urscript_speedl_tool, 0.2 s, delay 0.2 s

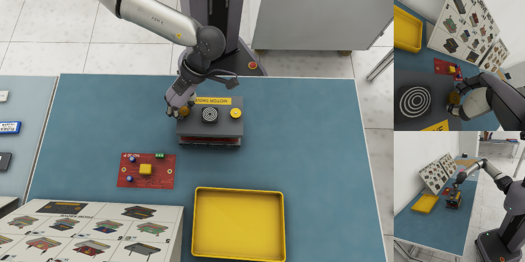R -64 652 312, 1 100 1, -78 1 -63, 19, tips 14 22 104, 20 55 106, 5 53 105, -9 34 51. Base. Camera 775, -4 93 36, 100 5 0

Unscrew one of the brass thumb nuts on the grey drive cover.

speedl(in_tool([-0.003, 0.000, 0.003, 0.01, -0.01, -2.01]), a=5)
rq_move(242)
set_thumb([0.000, 0.000, 0.000])
set_index([0.000, 0.000, 0.000])
set_middle([0.000, 0.000, 0.000])
set_ring([0.000, 0.003, -0.005])
set_base([0.000, 0.000, 0.00])
